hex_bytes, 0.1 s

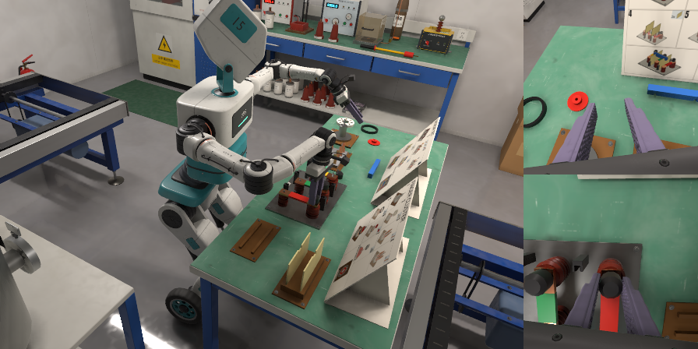R 249 871 1152, 0 100 0, -57 0 -82, 33. L 517 784 1688, 68 72 -11, -16 0 -99, 44. Base. Camera 938, 3 56 83, 100 -6 0

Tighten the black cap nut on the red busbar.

8008008007FE800A0CFE8800800800800800800A8F800800800
